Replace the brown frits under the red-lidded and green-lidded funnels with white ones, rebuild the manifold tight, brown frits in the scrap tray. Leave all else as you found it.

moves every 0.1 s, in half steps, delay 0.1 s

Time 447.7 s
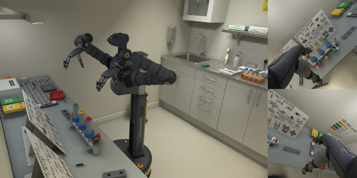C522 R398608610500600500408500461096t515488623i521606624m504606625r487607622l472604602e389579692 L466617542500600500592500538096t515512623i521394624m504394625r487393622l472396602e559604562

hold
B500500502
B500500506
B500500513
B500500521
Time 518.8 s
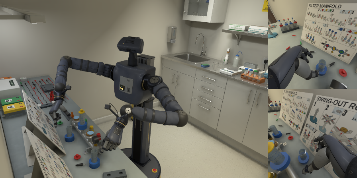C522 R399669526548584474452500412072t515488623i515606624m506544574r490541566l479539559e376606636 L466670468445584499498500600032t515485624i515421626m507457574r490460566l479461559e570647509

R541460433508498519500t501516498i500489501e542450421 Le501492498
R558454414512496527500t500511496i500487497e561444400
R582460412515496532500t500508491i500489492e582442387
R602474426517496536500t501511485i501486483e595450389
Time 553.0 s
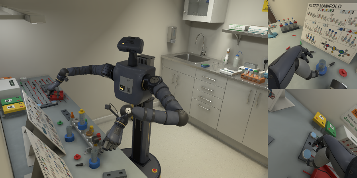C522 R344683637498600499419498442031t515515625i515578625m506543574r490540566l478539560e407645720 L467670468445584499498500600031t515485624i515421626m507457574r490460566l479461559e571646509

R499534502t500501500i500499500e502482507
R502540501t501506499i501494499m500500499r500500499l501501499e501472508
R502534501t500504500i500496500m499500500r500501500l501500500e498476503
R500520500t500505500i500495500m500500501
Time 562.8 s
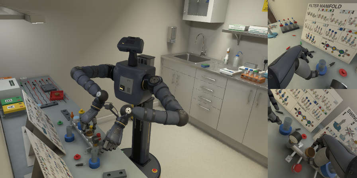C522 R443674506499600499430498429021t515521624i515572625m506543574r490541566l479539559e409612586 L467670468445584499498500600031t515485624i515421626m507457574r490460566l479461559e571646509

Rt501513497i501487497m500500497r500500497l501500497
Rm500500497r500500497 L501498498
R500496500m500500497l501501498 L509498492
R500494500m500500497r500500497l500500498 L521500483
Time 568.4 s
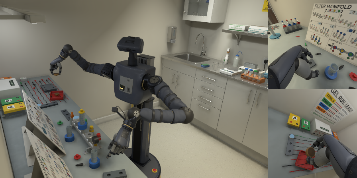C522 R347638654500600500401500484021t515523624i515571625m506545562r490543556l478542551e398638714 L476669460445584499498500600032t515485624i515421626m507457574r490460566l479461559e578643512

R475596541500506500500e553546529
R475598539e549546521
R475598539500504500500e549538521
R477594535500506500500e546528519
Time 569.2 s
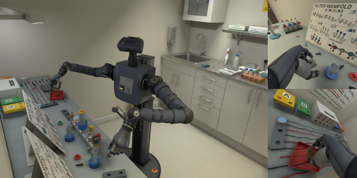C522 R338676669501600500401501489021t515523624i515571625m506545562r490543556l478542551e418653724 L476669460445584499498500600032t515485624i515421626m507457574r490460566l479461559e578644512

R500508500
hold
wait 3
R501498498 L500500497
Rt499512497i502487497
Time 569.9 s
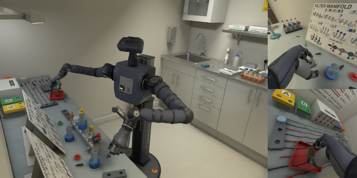C522 R338678669500600499400500490021t515523624i515571625m506545562r490543556l478542551e419654724 L476669460445584499498500600032t515485624i515421626m507457574r490460566l479461559e578644512

hold
hold
R500512500
R500528500t501513498
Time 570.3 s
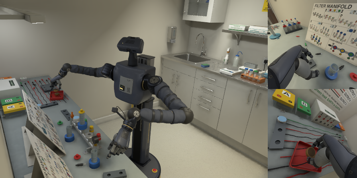C522 R338678668500600499400500490021t514522624i515571625m506545562r490543556l478542551e419654724 L476669460445584499498500600032t515485624i515421626m507457574r490460566l479461559e578644512

R502536501e510510500
R502538501502500501500e510512500
R502538501e510510500
R500534500
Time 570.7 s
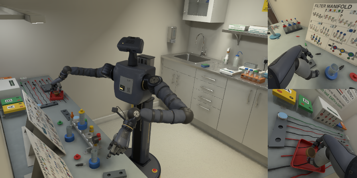C522 R338685668500600500400500490021t514522624i515571625m506545562r490543556l478542551e421655724 L476669460445584499498500600032t515485624i515421626m507457574r490460566l479461559e578644512

R500528500
R500522500t502510498i501490498
R500512500500498500500t500503500i500497500
Rt500499500i500501500
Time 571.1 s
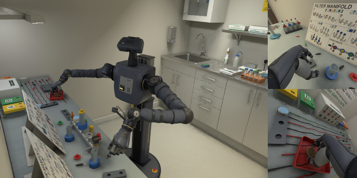C522 R338691668500600500400500490021t514522624i515571625m506545562r490543556l478542551e422656725 L476669460445584499498500600032t515485624i515421626m507457574r490460566l479461559e578644512

Rt499498500i500502500
Rt499497500i500503500
Rt500496500i500504500
Ri500503500m500499502r500499502l500499501
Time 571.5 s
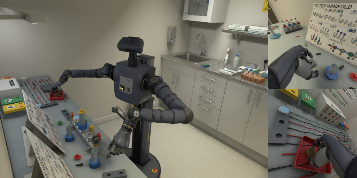C522 R338691669500600500401500489025t514520624i515574625m506545562r490543556l478542551e422656725 L476669460445584499498500600032t515485624i515421626m507457574r490460566l479461559e578644512

Rt501498500m500498507r500499504l500499504
R502496501m500498507r500499503l500499503
R500480500m500499507r500499506l501499505
R498464496m500500505e488496496
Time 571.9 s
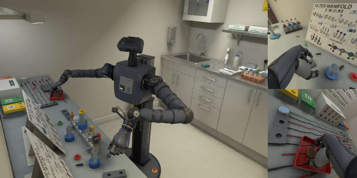C522 R338691669500600500401500489028t514517624i515577625m506543568r490541559l478540554e422656725 L476669460445584499498500600032t515485624i515421626m507457574r490460566l479461559e578644512

R492458481500508500500r500499505l500500503e470492489
R485460460500516500500t500498500i500502500m500501502r500500502l500500502e448478482
R475472429500528500500r500500502e418456468
R465484406500538500500
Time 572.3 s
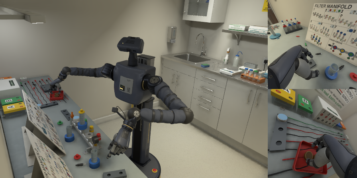C522 R337683664500600500400500495029t514516624i515577625m506543573r490540565l478540558e416653723 L476669460445584499498500600032t515485624i515421626m507457574r490460566l479461559e578644512

R458488395502544501500l501500501e380392433
R459490394502546501500t501500500e380376410
R460492389500546503500e393388384
R462492391499544502500e409414367
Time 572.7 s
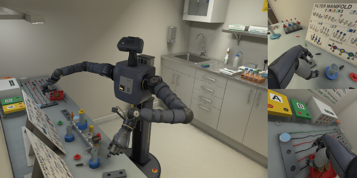C522 R329680643500600501403499526031t515515624i515578625m506544574r490540566l479540559e392632708 L476669460445584499498500600032t515485624i515421626m507457574r490460566l479461559e578644512

R464492400499540502500l500499500
R470498415499534502500 L500500500
R481512449499520502500
R493524479500508500500
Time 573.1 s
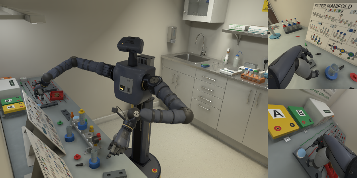C522 R321679622499600501415499553031t515515624i515578625m506544574r490540566l479539559e376618681 L476670460445584499498500600032t515485624i515421626m507457574r490460566l479461559e578644512

R500518497
hold
hold
R500498500
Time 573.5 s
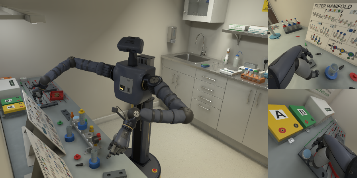C522 R320683619499600501417499556031t515515624i515578625m506544574r490540566l479539559e375618676 L476669460445584499498500600032t515485624i515421626m507457574r490460566l479461559e578644512

R500502500
R499518502
R500534503t500501500i500499500
R502540501t500506499i500494499m500500499r500500499
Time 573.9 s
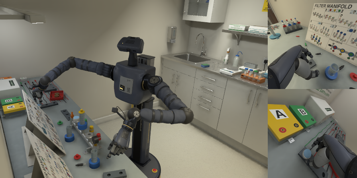C522 R320684619499600501417499556031t515515624i515578625m506544574r490540566l479539559e375618676 L476670460445584499498500600032t515485624i515421626m507457574r490460566l479461559e578644512

R500536500t500504500i500496500m500500501r500500499
R500520500t500504500i500496500m500500501r499500500
R500506500499498502500t500503500i500496500r500500501
Rt500504500i500496500
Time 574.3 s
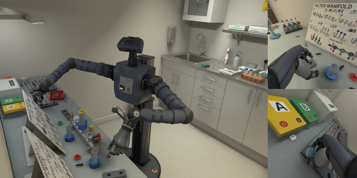C522 R320691620499600501417498556025t515519624i515574625m506544574r490540566l479539559e374620675 L476670460445584499498500600032t515485624i515421626m507457574r490460566l479461559e578644512

R502500501500502500500t500504500i500496500
Rt500503500m500500499r500500499
R500500500t500507499i501492499m500500497r500500497l500501498
Rt501512497i502488497l501500497
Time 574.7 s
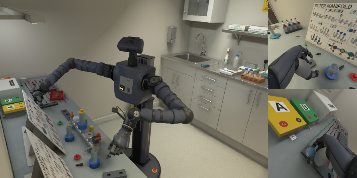C522 R320691620498600501417498556022t515521625i515572626m506544574r490540566l479539559e374620675 L476670460445584499498500600032t515485624i515421626m507457574r490460566l479461559e578644512

Rm500500497r500500497l501501497
Rt500514497i501487497m500500497r500500497l501501497
R500498500t501514497m500500497r500500497
R500492500m500500497r500500497l500500498
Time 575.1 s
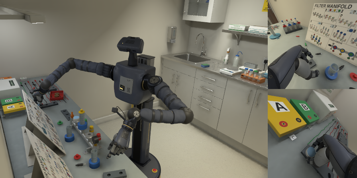C522 R320691620499600501418498557020t515522624i516570625m507544570r490540562l479540556e374620675 L476670460445584499498500600032t515485624i515421626m507457574r490460566l479461559e578644512

R500486500m500500497r500500497l500500498
R500478500
R500470500m500500497r500501498l500501498
R501462498
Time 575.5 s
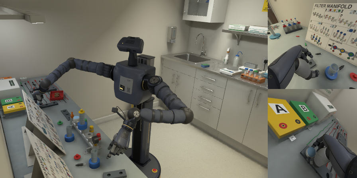C522 R320689620499600501417498556020t515522624i515571625m507544567r490540559l479540553e375619676 L476670460445584499498500600032t515485624i515421626m507457574r490460566l479461559e578644512

R504456498500498500500
R508446493m500501498r499501498l500501499
R517428485500496500500
R524410476500492500500e504470501
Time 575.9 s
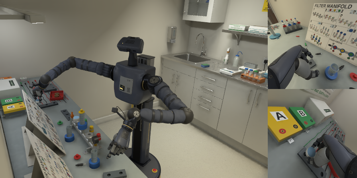C522 R321679619499600501417498556020t515522624i515571625m507544564r490541557l478541551e375617678 L476670460445584499498500600032t515485624i515421626m507457574r490460566l479461559e578644512

R528400474500490500500r500502499
R532396472500490500500
R534396471501490498500
R533398468501488498500
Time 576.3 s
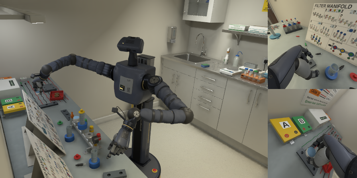C522 R327658613498600500414498550021t515522624i515571625m507545563r490543556l478542551e376611677 L476670460445584499498500600032t515485624i515421626m507457574r490460566l479461559e578644512

R542404460500486500500
R554416451500484500500e505456471
R564434441500480500500
R572450432500476500500
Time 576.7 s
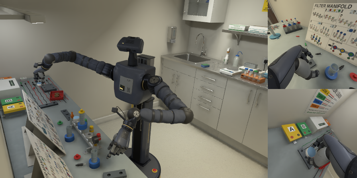C522 R336638605498600500409498541021t515522624i515571625m507545563r490543556l478542551e377603672 L476670460445584499498500600032t515485624i515421626m507457574r490460566l479461559e578644512

R578470427500474500500e508458458
R581486424500474500500e512454456
R582496425501474498500e510464452
R584500423501472498500e508472448
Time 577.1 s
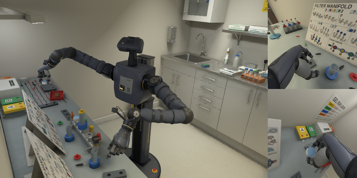C522 R352630589498600500403498523021t515522624i515571625m507545563r490543556l478542551e379594664 L476670460445584499498500600032t515485624i515421626m507457574r490460566l479461559e578644512

R584500423498472499500
R584500423498472499500
R582500425500472500500
R584500423500472500500
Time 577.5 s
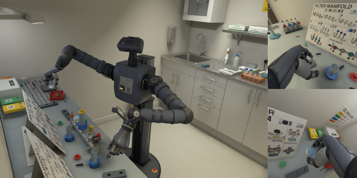C522 R371630573498600500400498503021t515522624i515571625m507545563r490543556l478542551e381589651 L476670460445584499498500600032t515485624i515421626m507457574r490460566l479461559e578644512

R584500423498472499500
R584500423498472499500e525482433
R582500425498472499500e529482431
R581498424500472500500e532486431
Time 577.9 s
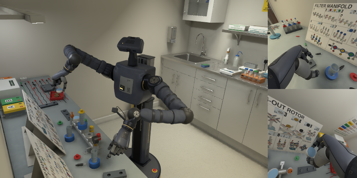C522 R389631556498600500402498482021t515522624i515571625m507545563r490543556l478542551e385585636 L476670460445584499498500600032t515485624i515421626m507457574r490460566l479461559e578644512

R584500423500472500500e533492429
R584502423498472499500e538494430
R582502425498472499500
R582504425500474500500
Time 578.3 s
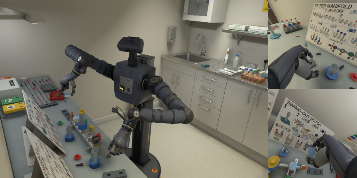C522 R407631539498600500408498462021t515522624i515571625m507545563r490543556l478542551e392582621 L476670460445584499498500600032t515485624i515421626m507457574r490460566l479461559e578644512

R581516427500474500500
R578530427498474499500e536528432
R572546432498476499500
R566562440498478499500
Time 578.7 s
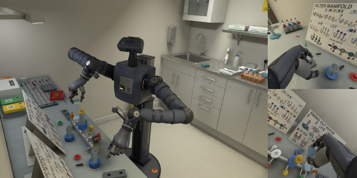C522 R425634523498600500417498444021t515522624i515571625m507545563r490543556l478542551e402585605 L476670460445584499498500600032t515485624i515421626m507457574r490460566l479461559e578644512

R557578448497482500500
R549586455497484500500
R542586460500486500500
R536580467500488500500
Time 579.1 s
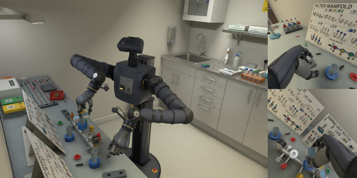C522 R438650511498600499426498433021t515522624i515571625m507545563r490543556l478542551e408594593 L476670460445584499498500600032t515485624i515421626m507457574r490460566l479461559e578644512

R522564482498492499500e504548475
R508546493e493546487
R500524500e494526495
Re498508499
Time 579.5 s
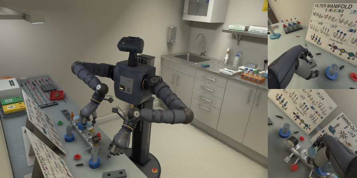C522 R443664506499600499430499428021t515522624i515571625m507545563r490543556l478542551e410604588 L476670460445584499498500600032t515485624i515421626m507457574r490460566l479461559e578644512

hold
hold
R500512500
R498524499
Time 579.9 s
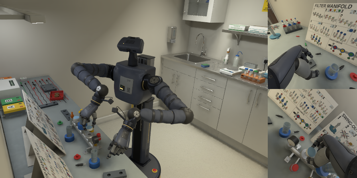C522 R443665506499600499430498428021t515522624i515571625m507545563r490543556l478542551e410605587 L476670460445584499498500600032t515485624i515421626m507457574r490460566l479461559e578644512

R498528499e497524495
R500524500e497526495
R500520500e495526496
R500514500e494526498
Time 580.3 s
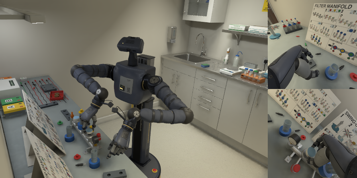C522 R443671506499600499430499428021t515522624i515571625m507545563r490543556l478542551e410609587 L476670460445584499498500600032t515485624i515421626m507457574r490460566l479461559e578644512

R499512502
R499512502
hold
hold
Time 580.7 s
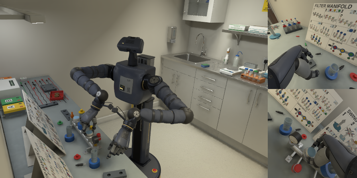C522 R443674506499600499430498428021t515522624i515571625m507545563r490543556l478542551e409613586 L476670460445584499498500600032t515485624i515421626m507457574r490460566l479461559e578644512

hold
Rt501507499i501493499 L491494511
R500500500500498500500t500499500i500499500 L480486522
Rt500498500i500501500 L463482534
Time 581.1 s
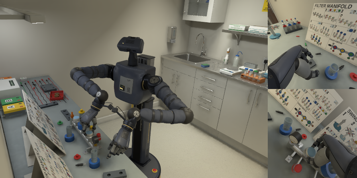C522 R443674506499600499430498428021t515522624i515571625m507545563r490543556l478542551e409613586 L476669461445584499498500600031t515485624i515421626m507457574r490460566l479461559e578644512

R499498502500500500500t500498500i500503500 L455486538
R499482502500502500500t500497500i500504500 L460502527500500497500
R494464498498500499500t500501500i500499500 L476516511
R471454492494496495500t500496500i500505500m500499504r500498504l500499503 L490514503500500500500
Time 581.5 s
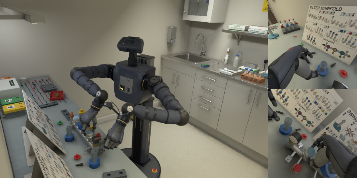C522 R442672506499600499430498428025t515519624i515574625m507545563r490543556l478542551e409612586 L468667467446584499498500600032t515485624i515421626m507457574r490460566l479461559e571646509

R443456488490494490500t500496500m500498507
R412460489486490482500m500498507r500498507l501498506
R391464495483486476500t500498500m500500506l500499503 L497498500
R382476516478484473500m500501504r500500503l500500503
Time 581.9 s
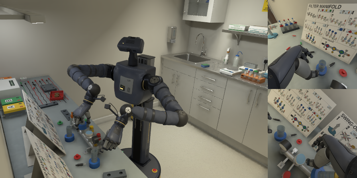C522 R432663503507599492434499425030t515516624i515579625m507543569r490541561l478540555e400610594 L467669468446584499498500600032t515485624i515421626m507457574r490460566l479461559e570647509

R385490539478482470500m500501503r500500502l500500502
R397504562479482468500r500500502
R412514578479484468500r500500502
R432524589481486472500l501500501
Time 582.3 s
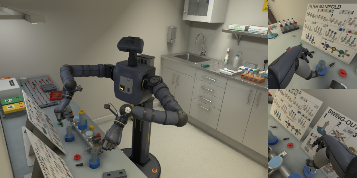C522 R408660510530593480444500417032t515515624i515579625m507544574r490541565l478540558e381618617 L466669467446584499498500600032t515485624i515421626m507457574r490460566l479461559e570647509

R452530587486488476500
R481536556491492485500
R505536519498496493500l500499501
R511522499 L501502498
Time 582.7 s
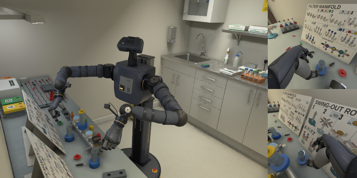C522 R398666527547584473451499413032t515515624i515579625m507544574r490541566l479540559e373629640 L466669468446584499498500600032t515485624i515421626m507457574r490460566l479461559e570647509

R505508497
hold
hold
hold
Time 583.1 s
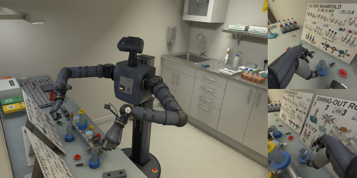C522 R400669527548584474452500413032t515515624i515579625m507544574r490541566l479539560e373630640 L466669467446584499498500600032t515485624i515421626m507457574r490460566l479461559e570647509

hold
R507512495t501503500i501497500 L493512499t500497500i501504500
R515526491t501508499i501492499m500500498r500500498l501501498 L484526500t500492499i501508499m500500498r500500498l500499498
R521540486t500503500i500497500m499500500r500499500l500500499 L476540501t500497500i500503500m499500500r501500500l500499500e481516498
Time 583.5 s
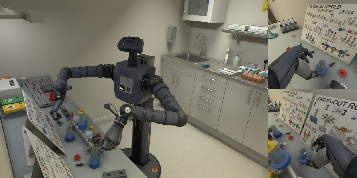C522 R400670526548584474452500413031t515515624i515578625m507544574r490541566l479539560e373630640 L466670468446584499498500600030t515485624i515422626m507457574r490460566l479461559e569647509

R524546483t500498500i500502500m500500501l500500501 L472546500t500501500i500498500r500500501l500500501e477516497
R524544486r500500501l500500501 L474544500r500500501
R521536486 L479536501
R517528491 L483528502t500501500
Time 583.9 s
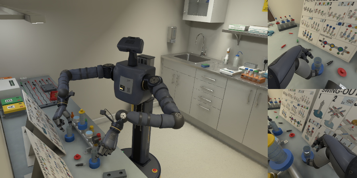C522 R405679523548584474452500412028t515517624i515577625m506544574r490540566l479539560e374634636 L460679468446584499498500600027t515483624i515424625m506457574r490460566l479461560e565651508

R512522494t500504500i500497500 L486520502t500496500i500504500
R505512497t500512500i500489500 L493512499t500489500i500511500
R501504498500498500500t500505500i500494500 L498504499500498500500t500495500i500504500r500500499l500500499
Rt500504500i500496500m500500499r500500499l500500499 Li500502500r500499500l501500500
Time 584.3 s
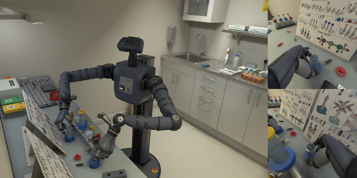C522 R408684522548584474452500413023t515521624i515573625m507544574r490540566l479539560e375637633 L457684468446584499498500600021t515479624i515428626m506457574r490460566l478461560e562654509

R502498501499502502500i500498500m499500500r500500501l501500500 L499498502t500497500i500504500r500500501
Rt500503500i500496500r500500501 L499498502500502500500r500500501
Rt500503500 Lt500499500i499502500
Rt500501500i500499500 Lt500497499i500504499r500500499l500500499
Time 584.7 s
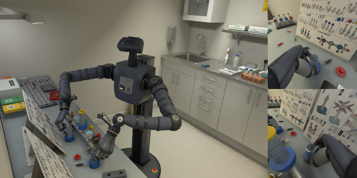C522 R408683522547584473451500413017t515524624i515569625m506544574r490540566l479539559e375637633 L457684468446584499498500600016t515475625i516431626m506457574r490460566l479461560e562654509

Rt500505499i500494499m501500499r500500498l500500499 Lt501492498i501509498m501500497r500500497l500500497
Rt501507498i501492498m501500497r500500497l500500497
R499498502r500500497 L500496500t500491498i501509498m500500497r500500497l501500497
R500492500t500508499i501491498m500500497r500500497l501500497 L500492500m500500497r500500497
